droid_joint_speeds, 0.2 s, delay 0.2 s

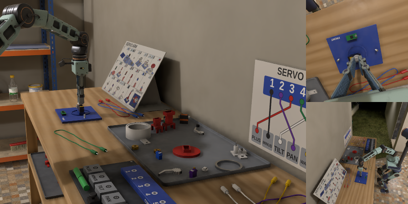R joints -45 50 -10 64 8 67 37, 516 399 82, -1 -1 -100, 4 100 -1, 13. Torso joints 289. Base. Camera 95 -1374 540, 39 88 -25, 91 -40 1

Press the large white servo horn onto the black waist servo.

[0.00, 0.00, 0.00, 0.00, 0.00, 0.00, 0.00, 0.80, 0.000, 0.000, 0.000, 0.00]
